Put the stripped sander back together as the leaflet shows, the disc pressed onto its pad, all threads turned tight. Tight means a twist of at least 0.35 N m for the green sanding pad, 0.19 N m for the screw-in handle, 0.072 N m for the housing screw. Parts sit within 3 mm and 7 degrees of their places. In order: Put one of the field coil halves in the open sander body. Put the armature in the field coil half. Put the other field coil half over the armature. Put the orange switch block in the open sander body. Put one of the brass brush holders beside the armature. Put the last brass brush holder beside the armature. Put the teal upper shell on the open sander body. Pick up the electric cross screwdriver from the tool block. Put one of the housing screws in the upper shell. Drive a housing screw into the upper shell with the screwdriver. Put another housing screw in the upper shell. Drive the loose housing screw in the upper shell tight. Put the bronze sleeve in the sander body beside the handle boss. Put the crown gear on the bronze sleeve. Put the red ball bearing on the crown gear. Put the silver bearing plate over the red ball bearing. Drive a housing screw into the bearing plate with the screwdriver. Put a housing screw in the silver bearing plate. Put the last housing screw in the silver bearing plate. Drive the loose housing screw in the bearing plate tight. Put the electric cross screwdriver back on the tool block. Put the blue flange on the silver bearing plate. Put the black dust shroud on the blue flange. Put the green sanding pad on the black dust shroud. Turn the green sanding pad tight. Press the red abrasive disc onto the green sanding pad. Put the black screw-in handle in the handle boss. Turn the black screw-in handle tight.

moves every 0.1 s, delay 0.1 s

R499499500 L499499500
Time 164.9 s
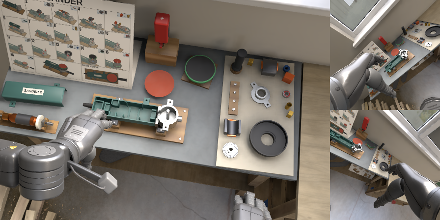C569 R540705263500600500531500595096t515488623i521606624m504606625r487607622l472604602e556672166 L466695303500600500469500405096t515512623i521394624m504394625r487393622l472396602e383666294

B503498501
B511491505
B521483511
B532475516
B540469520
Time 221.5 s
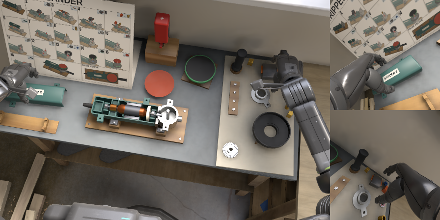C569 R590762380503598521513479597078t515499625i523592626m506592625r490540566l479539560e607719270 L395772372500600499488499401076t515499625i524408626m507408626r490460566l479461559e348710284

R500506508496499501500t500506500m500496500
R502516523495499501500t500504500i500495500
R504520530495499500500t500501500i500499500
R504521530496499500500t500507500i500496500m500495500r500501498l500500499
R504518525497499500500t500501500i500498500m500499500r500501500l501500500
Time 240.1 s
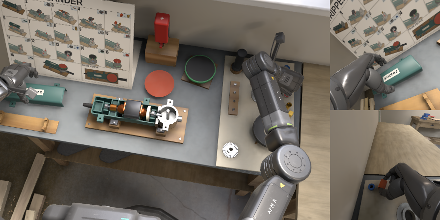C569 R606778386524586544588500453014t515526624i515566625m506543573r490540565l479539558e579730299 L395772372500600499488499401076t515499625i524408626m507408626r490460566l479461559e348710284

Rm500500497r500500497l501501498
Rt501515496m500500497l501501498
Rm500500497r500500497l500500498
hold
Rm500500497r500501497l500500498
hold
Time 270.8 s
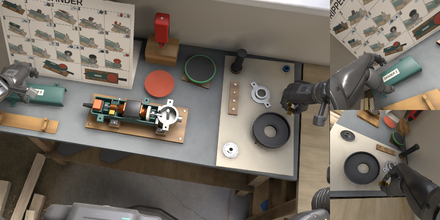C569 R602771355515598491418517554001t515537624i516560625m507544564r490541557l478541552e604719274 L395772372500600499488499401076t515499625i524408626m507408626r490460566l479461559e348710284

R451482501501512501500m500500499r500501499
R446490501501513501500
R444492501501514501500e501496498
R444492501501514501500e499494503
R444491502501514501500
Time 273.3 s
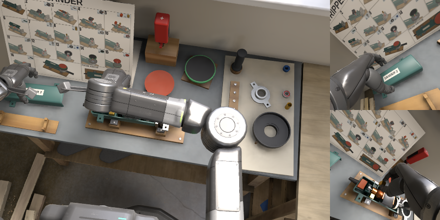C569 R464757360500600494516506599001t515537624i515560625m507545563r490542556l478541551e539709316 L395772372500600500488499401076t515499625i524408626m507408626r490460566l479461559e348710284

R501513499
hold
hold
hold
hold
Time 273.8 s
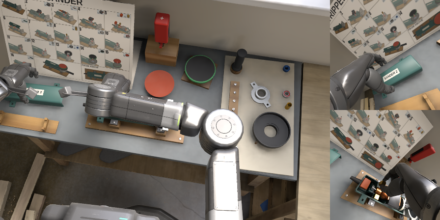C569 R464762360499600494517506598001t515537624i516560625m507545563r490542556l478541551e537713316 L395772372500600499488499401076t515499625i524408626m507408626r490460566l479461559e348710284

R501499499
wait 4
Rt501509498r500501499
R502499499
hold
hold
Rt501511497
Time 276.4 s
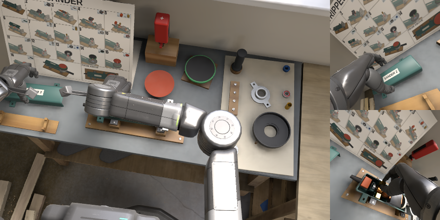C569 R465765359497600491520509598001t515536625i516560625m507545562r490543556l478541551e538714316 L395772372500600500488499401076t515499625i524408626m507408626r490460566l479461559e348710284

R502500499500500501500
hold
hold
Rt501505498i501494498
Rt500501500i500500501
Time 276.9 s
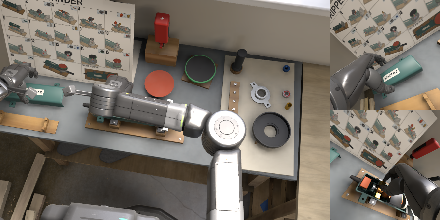C569 R465765359495600491520509598001t515536625i516560625m507545562r490543556l478541551e539715316 L395772372500600499488499401076t515499625i524408626m507408626r490460566l479461559e348710284

Rt500499500i500501500
Rt500498500i500501499
Rt500497500i500501499
Rt500496500i500502499
Rt500494500i500503500
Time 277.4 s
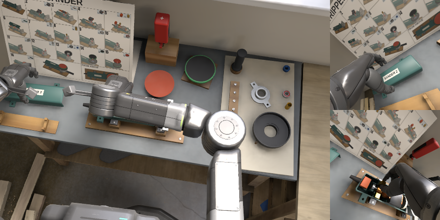C569 R465765359495600491520509598003t515536624i515563625m507545562r490543556l478541551e539715316 L395772372500600499488499401076t515499625i524408626m507408626r490460566l479461559e348710284

Rt500494501i500502500
Rt500494501i499500500
Rt500494501i500498500
hold
Rt499496501
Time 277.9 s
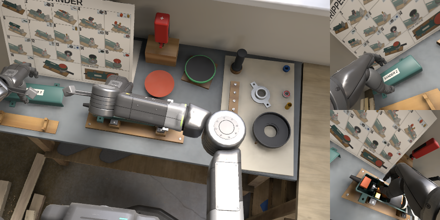C569 R465765359495600491520509598009t515531624i515565625m507545562r490543556l478541551e539715316 L395772372500600499488499401076t515499625i524408626m507408626r490460566l479461559e348710284

R501497499t499500500
R501492499t500501500
R501490499m500500501r500499501l500500501
Rm500499505r500498504l500500503
Rm500497506l500499503
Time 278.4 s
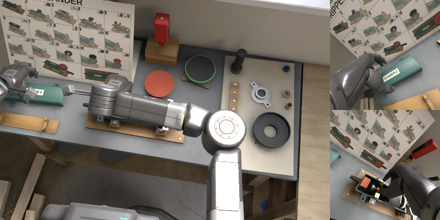C569 R465763359495600491519509598011t515529625i515564625m507544563r490542556l478541552e539714316 L395772372500600499488499401076t515499625i524408626m507408626r490460566l479461559e348710284

Rm499499507r500499507l501498505
Rt500501499r500499505l501498504
Rt500499500i499502501m500501502r500499503
Rt500491501i499512502m500501501r500500501l500500501
Rt500476502i499527501m500500502r500500501l500500501
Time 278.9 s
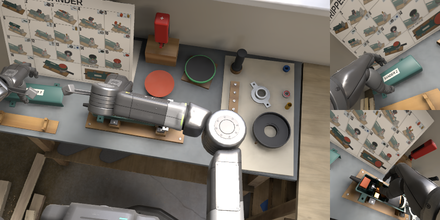C569 R465763359495600491520509598011t515529624i515565626m506543570r490540563l479539557e539714316 L395772372500600499488499401076t515499625i524408626m507408626r490460566l479461559e348710284

Rt500465499i500535498r500500502
Rt500468497i501530496m500500502r500500502l500500502
Rm500501503
hold
Rm500500501
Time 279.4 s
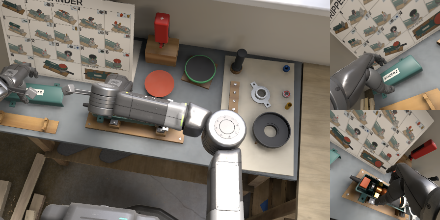C569 R465763359495600491520509598068t515491624i515604624m506543573r490540566l478539559e539714316 L395772372500600499488499401076t515499625i524408626m507408626r490460566l479461559e348710284

hold
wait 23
R502487499t500506502i499494502 L501505498
R505475499500499500500t500512501i499486502 L502512498
R516468499501496498500t501515500i500482497 L502517498
R531470499502493496500t500512497i500487495 L501518499
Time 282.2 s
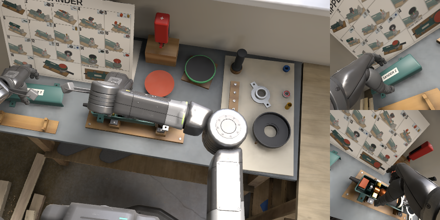C569 R465758359495600491519509598063t515493624i515600625m506543574r490540566l478539560e540711316 L395775372500600499488499401076t515499625i524408626m507408626r490460566l479461559e348710285

R545480499503490494500t500509492i500490488e540485493 L501515498
R552493498502488493500t500512485i501489486e545491490 L501510499
R555499498503487492500t501510485i502489488e548495486 L501505499
R556501498503487492500t501511490i502490494e549499482
R555500498503487492500t501511496i501491499e546498479
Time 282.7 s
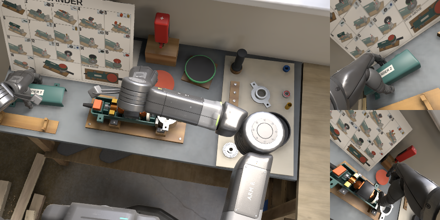C569 R488750359507600496501504600031t516514611i516576609m506543574r490540566l478539560e561706311 L395782372500600499488499401076t515499625i524408626m507408626r490460566l479461559e349712286

R556501498503487492500t501510499i501489500e547500475
R555501498503487492500t501510499i500495500e543499473
R556501498503487492500i501496500e543501469
R556501498503487493500e540500466
R555502498502487493500t500494500i501496499
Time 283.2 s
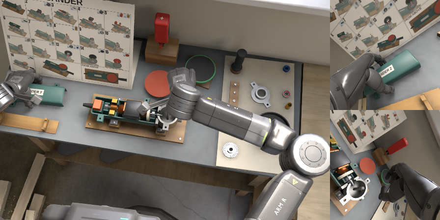C569 R521751359523597507475499597010t517529606i518565608m506543574r490540566l478539560e589705294 L395782372500600499488499401076t515499625i524408626m507408626r490460566l479461559e349712286

R556501498503487492500t500496500i500499500
R555504498503487492500t500501500
R552510498503488493500t500503499i500498499
R548518498503489494500t500501500i499500500
R538530498502491495500t500501500i500499500e515510474
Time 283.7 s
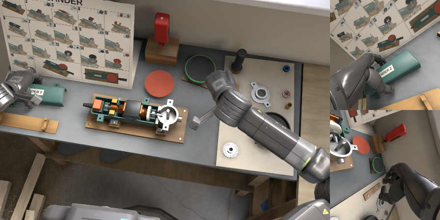C569 R547753359532593517455499589010t517528606i518563608m506543574r490540566l478539560e602707278 L395782372500600499488499401076t515499625i524408626m507408626r490460566l479461559e349712286

R527539499501494496500t500502501i500501501e508511485
R515542499501496497500i500501500
R507540499
R502531499
R500520499
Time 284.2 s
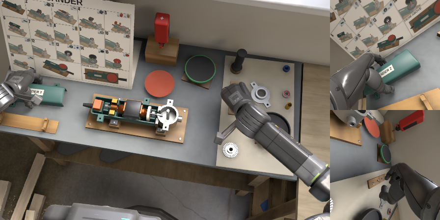C569 R560773359536591523446500584008t517530607i518563608m506543574r490540566l478539560e607714270 L395782372500600499488499401076t515499625i524408626m507408626r490460566l479461559e349712286

R500509499
hold
hold
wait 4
Lt500495500i500503500m500505500
Lt500490500i500508500m500511500
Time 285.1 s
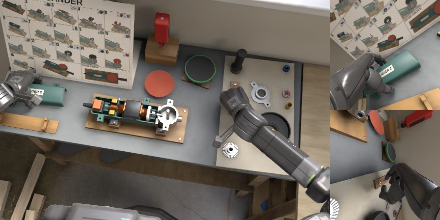C569 R560778359536591523446500584008t517530607i518563608m506543574r490540566l478539560e606717270 L395782372500600499488499401076t515499625i524408626m507408626r490460566l479461559e349712286

Lt500489500i500509500m500512500
Lt500489500i500509500m500512500
Lt500490500i500510500m500511500
Lt500502500i500511500m500500499
Lt500491499i499502499m499505498r500500499
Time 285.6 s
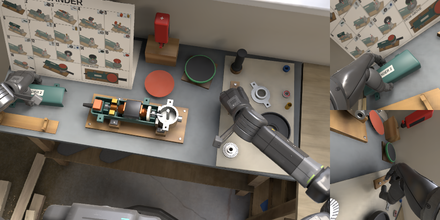C569 R560778359536591523446500584008t517530607i518563608m506543574r490540566l478539560e606717270 L395782372500600500488500401056t515491625i524420626m507420626r490460566l479461559e349712286

Lt501478497i499505499m499509497r500500497l501500498
Lt502466494i498508498m499513497
Lt502470495i499511499m500514497r500500497l501499497
Lt502469494i499515498m500517496r500500497l501500497
hold
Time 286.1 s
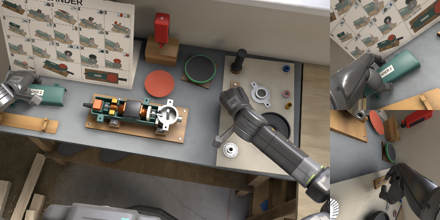C569 R560778359536591523446500584008t517530607i518563608m506543574r490540566l478539560e606717270 L395782372500600499488499401054t515489624i523419626m506419625r490460563l479461557e349712286

Lr500500497l500500498
hold
Lr500500497l500500498
hold
Lr499499498l500499498
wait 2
L500487499t501469494r500499499l500499499
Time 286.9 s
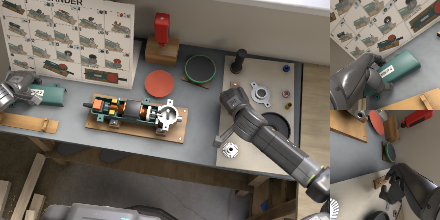C569 R560778359536591523446500584008t517530607i518563608m506543574r490540566l478539560e606717270 L395782372500600499488499401054t515489624i524420626m506420625r490459557l479460552e349712286

L501475499
L504463498
R500499499 L509458497r500498499l500499499
L518457495
L527461493
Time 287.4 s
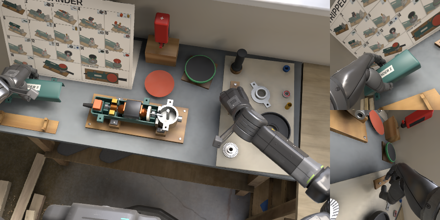C569 R560778359536591523446500584008t517530607i518563608m506543574r490540566l478539560e606717270 L397769372500600500488500401054t515489624i524420626m506420625r490458556l478459551e348710284

L538469490e507490515
L545478489500501500500
L550485488
L551491487500501500500
L552493486500501500500
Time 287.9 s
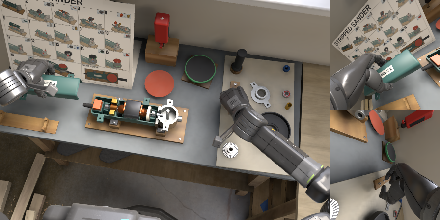C569 R560778359536591523446500584008t517530607i518563608m506543574r490540566l478539560e606717270 L417755367500600500488500401054t515489624i524420626m506420625r490457556l478458551e352706293

L552493486e524492532
L552494486499501500500
L552494486500502500500
L551494486
L551493486500501499500e539491531
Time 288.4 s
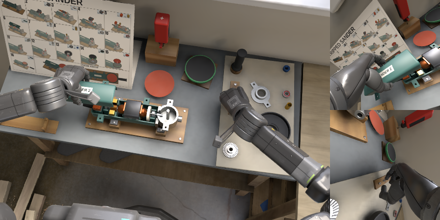C569 R560778359536591523446500584008t517530607i518563608m506543574r490540566l478539560e606717270 L444752360499600500486500401054t515489624i524420626m506420625r490457556l478458551e366703310

L551493486
L548495487500501500500
L537505490500501500500
L523515494
L510517496
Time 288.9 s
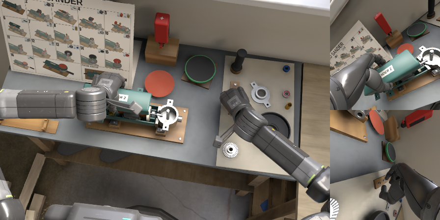C569 R560778359536591523446500584008t517530607i518563608m506543574r490540566l478539560e606717270 L470751354500600500484500401054t515489624i524420626m506420625r490457556l478458551e386700324

L502513498
L499507499
hold
hold
hold
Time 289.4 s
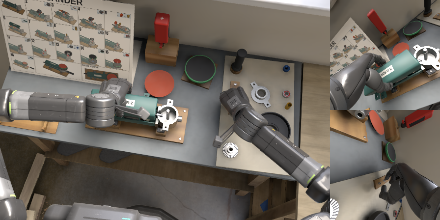C569 R560778359536591523446500584008t517530607i518563608m506543574r490540566l478539560e606717270 L472757354500600500484499401054t515489624i524420626m506420625r490457556l478458551e389704326

hold
hold
L499499499
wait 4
L498499499
hold
hold
hold
L499499500501501501500
L499500500
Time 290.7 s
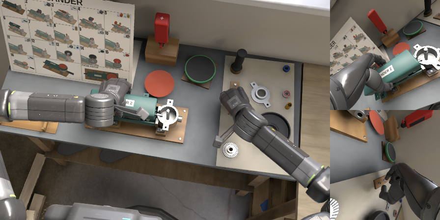C569 R560778359536591523446500584008t517530607i518563608m506543574r490540566l478539560e606717270 L472757353500600500484500401054t515489624i524420626m506420625r490457556l478458551e388704326

L499501500501501501500
L499502499e501498500
L499503499
L499503499
L499505499
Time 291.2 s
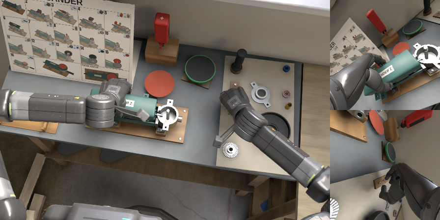C569 R560778359536591523446500584008t517530607i518563608m506543574r490540566l478539560e606717270 L472759354499600501483500402054t515489624i524420626m506420625r490457556l478458551e389704326

L499506499
L499510499
L499512499
L499510499
hold
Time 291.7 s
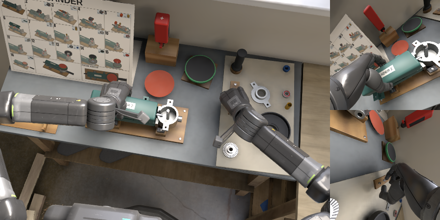C569 R560778359536591523446500584008t517530607i518563608m506543574r490540566l478539560e606717270 L472762354499600501483501402054t515489624i524420626m506420625r490457556l478458551e389706326

L498507499
L498507499500500500500
hold
hold
L498501499
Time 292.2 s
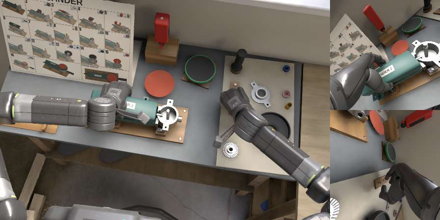C569 R560778359536591523446500584008t517530607i518563608m506543574r490540566l478539560e606717270 L472763354499600501483501401054t515489624i524420626m506420625r490457556l478458551e389707326

L498496499
L499491499
L499487499
L499486499502500498500
L498488499502500497500
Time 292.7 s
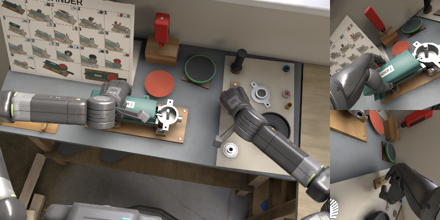C569 R560779360536591523446500584008t517530607i518563608m506543574r490540566l478539560e606717270 L472760354498600501483500401054t515489624i524420626m506420625r490457556l478458551e389705326

hold
L499497499
hold
hold
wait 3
L500499499501499500500e503496501
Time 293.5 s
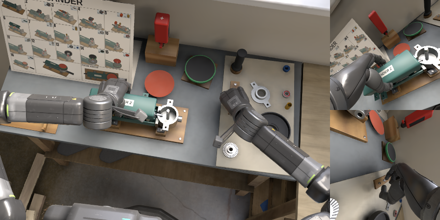C569 R560778359536591523446500584008t517530607i518563608m506543574r490540566l478539560e606717270 L472757354501600502483502402054t515489624i524420626m506420625r490457556l478458551e387705325

L502500499
L501501499
L500502499
L499503499
L499503499
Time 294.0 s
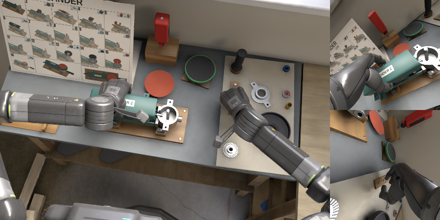C569 R560778359536591523446500584008t517530607i518563608m506543574r490540566l478539560e606717270 L472758354501600503484503401054t515489624i524420626m506420625r490457556l478458551e388704325

L499504499
L499506499
L500510499
L500513499
L499510499
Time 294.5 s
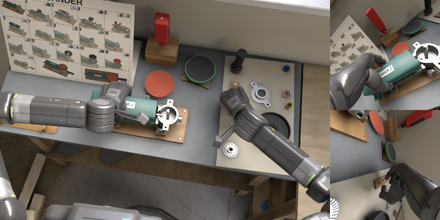C569 R560778359536591523446500584008t517530607i518563608m506543574r490540566l478539560e606717270 L472762354501600503484503401054t514489624i524420626m506420625r490457556l478458551e388707326

L499509499
Lt504470494
L498507498
hold
hold
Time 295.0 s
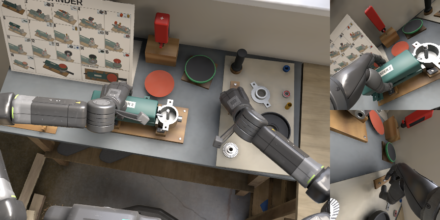C569 R560778359536591523446500584008t517530607i518563608m506543574r490540566l478539560e606717270 L472763354501600503484503401054t515489624i524420626m506420625r490457556l478458551e388707326

L499501498
L499495498
L499490498
L499485498
L499486498503499500500
